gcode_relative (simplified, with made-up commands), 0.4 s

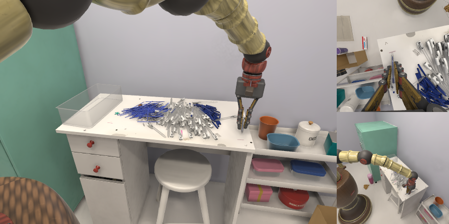R 823 168 766, 0 0 -100, -59 80 0, 8. Camera 203 -236 1184, 49 73 -47, 83 -56 -2

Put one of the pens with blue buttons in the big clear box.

G91 G1 X-0.4 Y-0.7 Z26.8 A0.0 B0.0 C0.0 S5.5
